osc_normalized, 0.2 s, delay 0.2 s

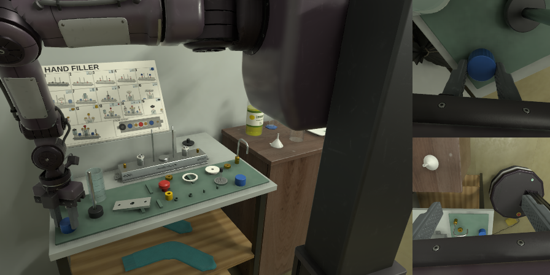R 420 -330 363, -1 0 -100, -96 -26 1, 110. L 274 554 34, 0 0 -100, -45 -89 0, 37. Camera -404 382 531, 88 -28 -39, -31 -95 1

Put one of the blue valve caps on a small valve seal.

[0.000, 0.000, 0.000, 0.000, 0.000, 0.000, -1.00, 0.048, -0.041, 0.227, 0.004, 0.007, 0.007, 0.42]
